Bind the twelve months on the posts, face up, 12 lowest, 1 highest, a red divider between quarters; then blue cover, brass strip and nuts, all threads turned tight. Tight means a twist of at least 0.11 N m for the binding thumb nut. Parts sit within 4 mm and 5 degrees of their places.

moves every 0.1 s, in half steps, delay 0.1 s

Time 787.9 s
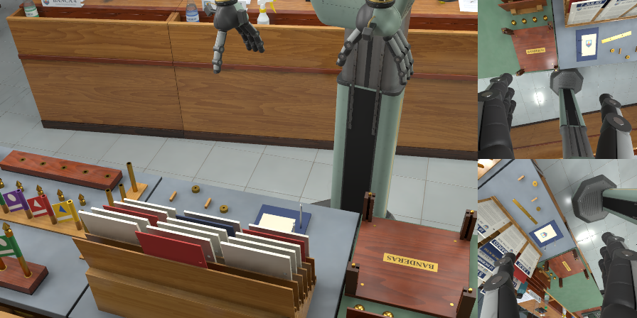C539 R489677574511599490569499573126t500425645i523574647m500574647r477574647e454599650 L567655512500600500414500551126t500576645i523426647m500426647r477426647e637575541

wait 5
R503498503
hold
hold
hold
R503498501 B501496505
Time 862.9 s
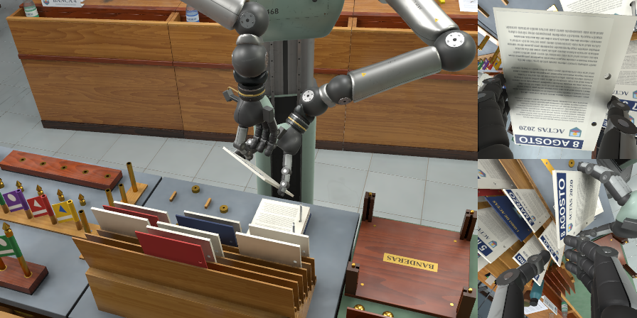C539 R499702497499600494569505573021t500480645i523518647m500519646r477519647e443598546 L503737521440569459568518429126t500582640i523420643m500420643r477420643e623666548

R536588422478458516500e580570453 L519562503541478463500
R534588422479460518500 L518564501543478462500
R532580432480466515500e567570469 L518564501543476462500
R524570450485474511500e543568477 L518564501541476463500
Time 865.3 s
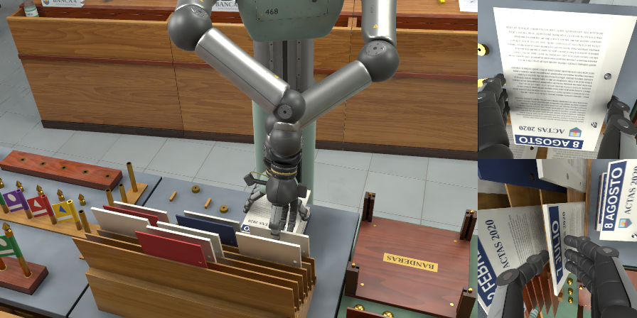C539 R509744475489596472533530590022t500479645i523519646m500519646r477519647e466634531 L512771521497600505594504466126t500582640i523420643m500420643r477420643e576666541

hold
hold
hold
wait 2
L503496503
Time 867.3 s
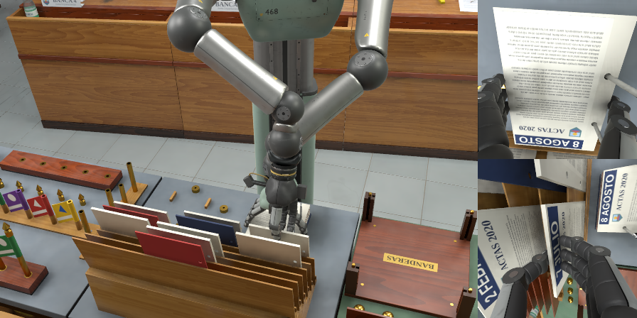C539 R509744475490596472533530590008t500486646i523511647m500511647r477511647e466634531 L512785521497600505594504466126t500584640i523419643m500419642r477419643e571674545

Rt500519492i500493496m500492496r500491496 L502496504498498501500t500500499m500499499r500499499
R501496502t500519491i500492496m500491496r500491496 L502492504496500502500t500503498i500497498m500497498r500497498
R502486506r500491496 L500472504491506508500t500509494i500491494m500493495r500492494
R502472510500500500500i500491497 L498448505483510516500m500492495r500492494
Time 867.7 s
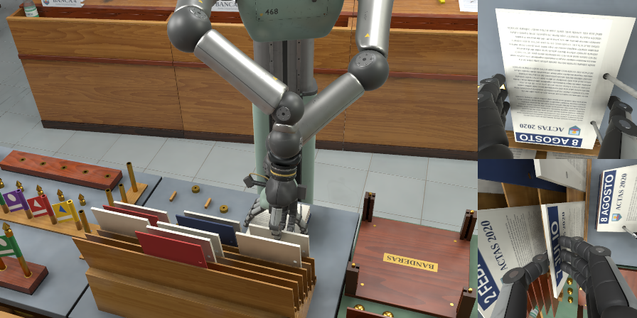C539 R509744475490596473533529590005t500488645i523510646m500510647r477510647e466634531 L512785521497600504594504466126t500585639i523418642m500418641r477418642e572674545

R505442517502500499500t500516492 L499420507473514524500t500505496e604478484
R508414525506500499500m500490496 L497402508467518529500t500503498m500496497e618476491
R511390530508500499500 L497388508462520534500i500499499r500498499e620468497
R512378534508500499500 L494386511461522536500e613466506
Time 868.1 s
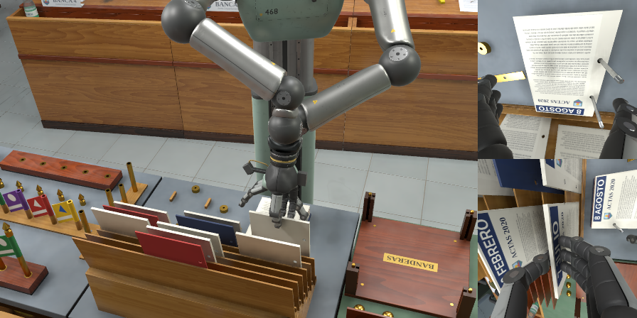C539 R510733478491596475533527591003t500489644i523510646m500510647r477510646e463627532 L511769521480597487588512455126t500591634i523410636m500410637r477410636e592669541

R510372535508500499500 L491382510459522537500e610466514
R508376538510502498500e498416525 L491386510459522537500e603474523
R495386545513510495500e489418531 L491386510459524537500e601484533
R481398552514520492500t500512494i500490495r500490496e474424535 L491384508459524537500e595492540
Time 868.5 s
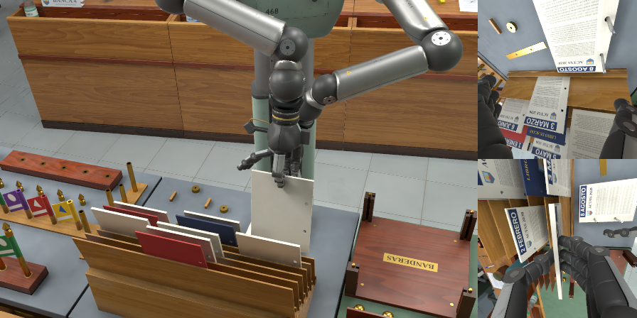C539 R513704486493598482535519592001t500491643i523510647m500510647r477510646e459606538 L508741523449578464574518435126t500593634i523409636m500409635r477409636e621661545

R458430559517532488500e449450533 L491388508460524539500e584500545
R441460565518544486500e429466532 L488392507460524539500
R428480566519550483500e412486533 L487412505459522537500
R423488565519554483500 L486434504459522537500
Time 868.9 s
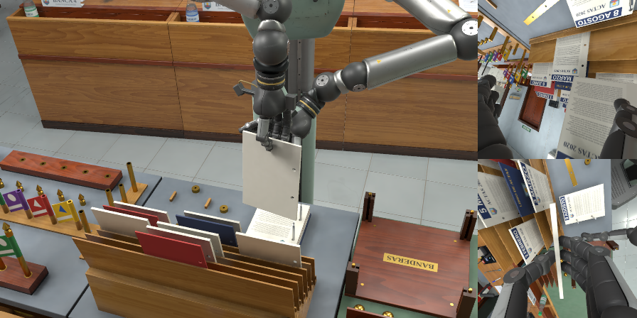C539 R504691499500600494559505581001t500491643i523510646m500510647r477510646e443597546 L506717524425549456557514419126t500593634i523409636m500409635r477409636e636662555

R426492566519552483500 L488466503461520536500
R432490564517550484500 L492488501464518533500
R455490558514540487500 L495502504473514524500
R483490551511530491500t500511495m500490495 L498504505482508514500
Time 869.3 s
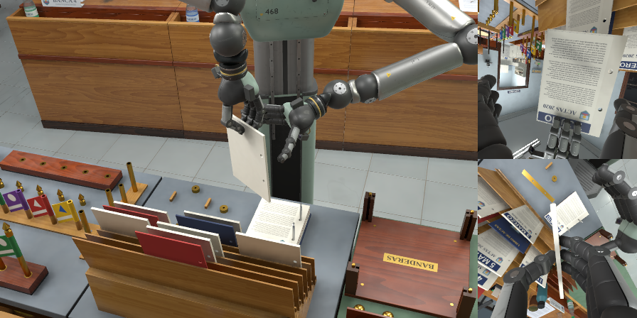C539 R491689511511599504582489556001t500491643i523510646m500510647r477510647e426601553 L504710524412521458544505410126t500593634i523409636m500409635r477409636e640670560

R509490537507518495500 L502502504491504508500
R523492523 L503500501
R521494513
R511496506
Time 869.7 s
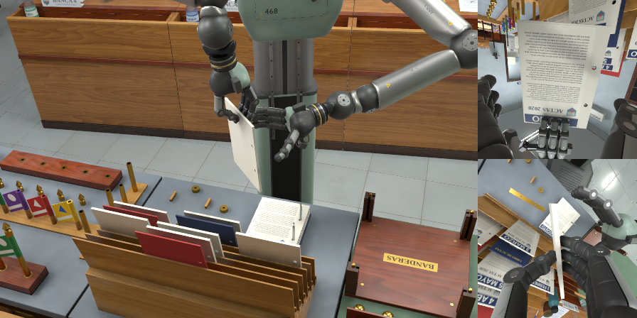C539 R490688519516598507589482542000t500492643i523510646m500510646r477510647e419603557 L504710524409512460540500408126t500593634i523409636m500409635r477409636e639674562

hold
hold
Rt500510496i500490495m500489495r500489495
hold
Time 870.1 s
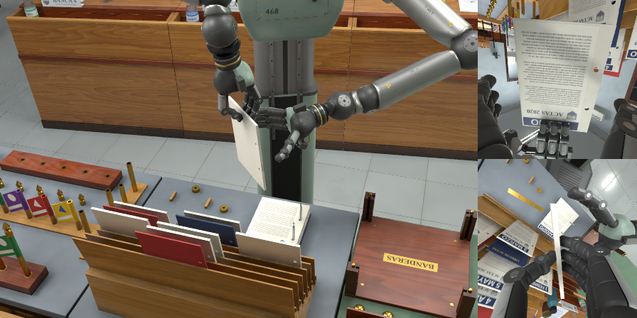C539 R492688519516598507589483543000t500492643i523510646m500510646r477510647e420603556 L504710524409512460540500408126t500593634i523409636m500409635r477409636e639674562

L499500503
hold
hold
hold
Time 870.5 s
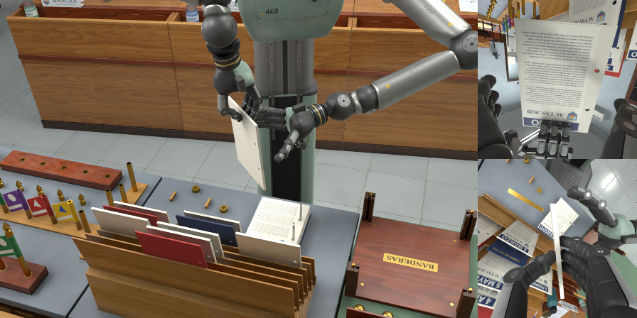C539 R492688519516598507589483543001t500491643i523509646m500509646r477510646e420603556 L503710524409512460540500408126t500593634i523409636m500409635r477409636e639674562

L491500499
L481500495500498500500
L469502489499496503500
L463502485t500498502i500502502m500501501r500502502
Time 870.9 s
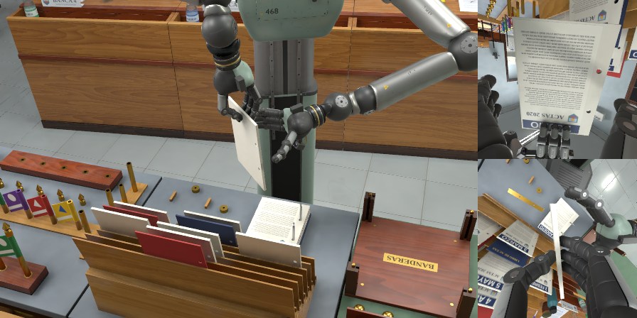C539 R492687520516598507589483543001t500491643i523509646m500509646r477510646e420603556 L501711524409512460541500409126t500593634i523409636m500409635r477409636e637675561

L468502486499496503500t500494504i500506504m500504503r500506504
L476500491t500491506i500509506m500508506r500509506
L488500498498498501500t500493505i500506504m500510507r500511507
Li500505503m500510506r500505503
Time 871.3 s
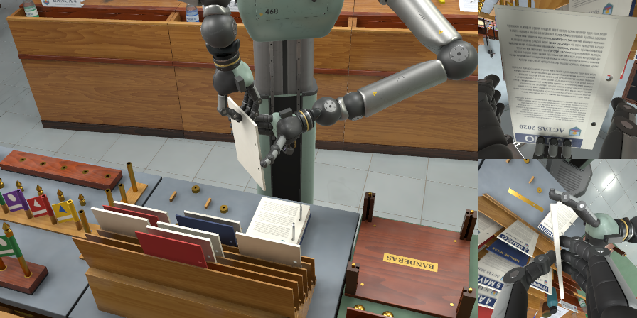C539 R491688519516598507589482543001t500491643i523509646m500509646r477510646e420603556 L494711520410510457543501410126t500589637i523414639m500412638r477413639e630679558

Rt500510497i500490495r500489495 Lt500496503i500504503m500505503r500504503
Lt500499500i500504503m500499500r500499500
Lt500497501i500499500m500499500r500501500
Lt500491505i500503501m500504502r500504502
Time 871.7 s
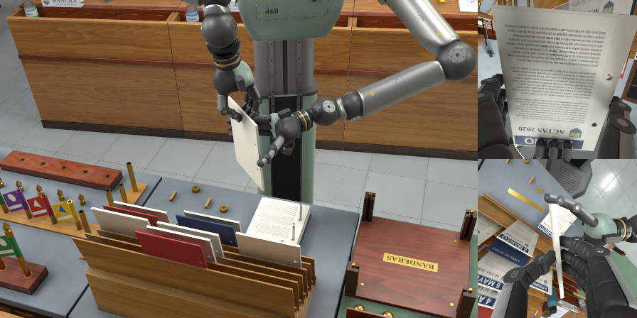C539 R492687520516598507589483543001t500491644i523509646m500509646r477509646e420603556 L494711520410509457543500410126t500586639i523418642m500418642r477418642e630679558

Lt500483507i500507502m500509503r500508503
Lt500479509i500511504m500511504r500511504
R502500504t500508497i500493497m500493497r500492496 Lr500511504
R502502504t500503499i500498499m500498499r500497499 L502500504i500510504m500510504
Rt500499500i500501500m500501500r500501500 L502504504e498494494
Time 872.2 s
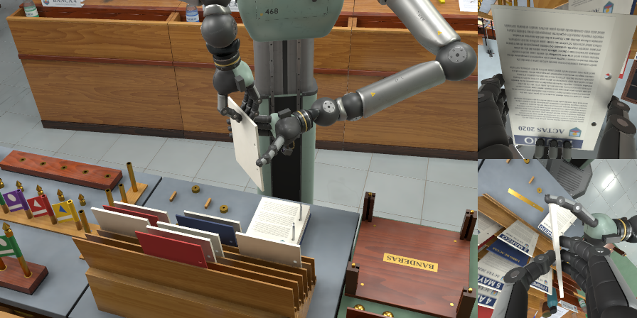C539 R491688520516598507589483543001t500490644i523509646m500509646r477509646e420603556 L494712520410509457543500410126t500583641i523419642m500419642r477420642e630679558

R501498502 Le498494494
R499486503t500499500i500501500m500501500r500501500e508486503 L501502502501500497500
R496464502t500499500r500501500e511462515 L505512502509496492500
R491448499499498503500t500497500i500503500m500503500r500503500e510456519 L510524504517490484500
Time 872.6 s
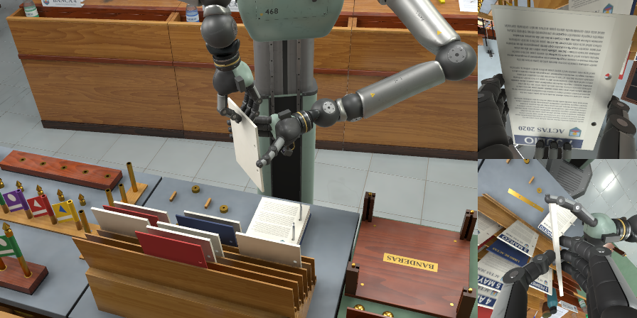C539 R491686519516598508589482543005t500488645i523511646m500511647r477511647e421599558 L494713520411511457544501410126t500583641i523419642m500420642r477420642e630678558

R475466491497492503500t500493500i500507500m500507500r500507500e504474516 L516540506527486476500
R454498478494486507500t500492500i500507500m500508500r500507500 L518552506537482469500
R427526462489478511500r500506500 L518558501542480465500
R410542452486472513500i500503500 L518562501541480463500
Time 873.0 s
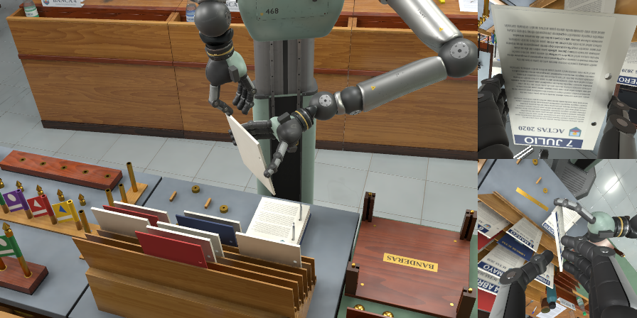C539 R486681517513599506586486548015t500484645i523516646m500516647r477516647e420596561 L497721521418533453553509416126t500583641i523419642m500420642r477420642e630675556

R399550447484468513500 L518562501541480463500
R398548450484468513500 L519560503541480463500
R396548451485468515500 L522560501541480463500
R398548450483468516500 L522560501541478463500t500482507i500510504m500511505r500511505
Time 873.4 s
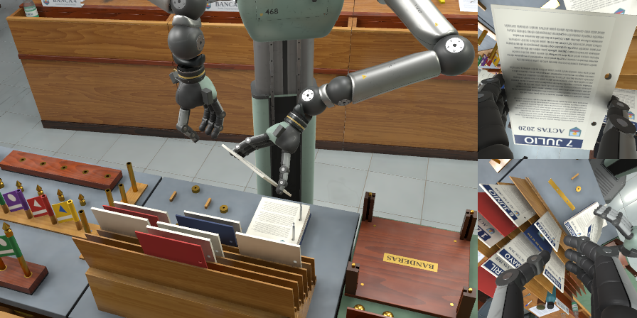C539 R464691505503600497574499567022t500480645i523518646m500519647r477519647e415600562 L502736521439566457568517429126t500583641i523419642m500420642r477420642e622670549

R402548448483468516500 L522562501541478463500
R402548448482468514500e468546507 L520562502543480462500
R404550448482466514500e462562508 L520562502543480462500
R404548449484468513500e465566509 L520562502541478463500
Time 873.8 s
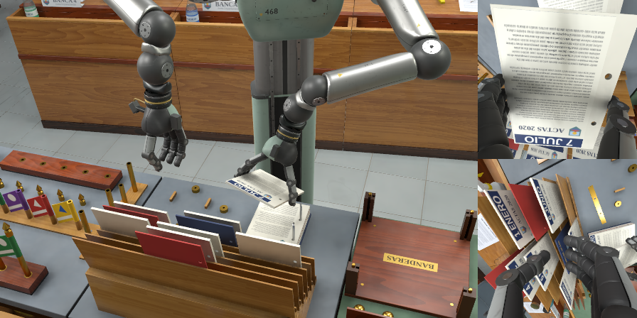C539 R442703494495599485555515582022t500480645i523518646m500519647r477519647e408608564 L507750521465590473583516446126t500583641i523420642m500420643r477420643e605668542

R417546457486472513500e471562508 L520560502540480466500
R436542468487478510500e475560508 L519554503535482470500
R466544486492488506500e484550504 L514536503526488478500e420496501
R492546501495496504500e493536499 L510518502514494487500e448490500
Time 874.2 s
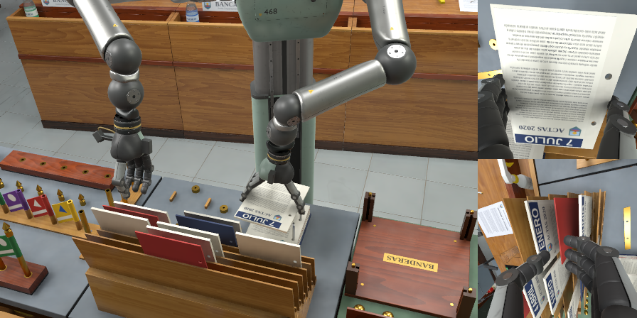C539 R422714484490596474535527590022t500480645i523518646m500519647r477519647e401621567 L511763521491600497593507463126t500583641i523420642m500420643r477420643e584669541

R504542509e499524494 L507504501504496494500e474492500
R508536509
R505520507
R503506503499500498500 Lt500483507i500511504
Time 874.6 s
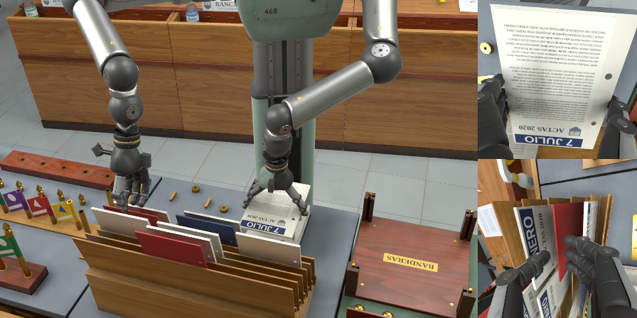C539 R421724485489595472533530590022t500480645i523518646m500519647r477519647e400627567 L512766521498600503594503466126t500583641i523420642m500420643r477420643e578668541

hold
L501498502
hold
hold
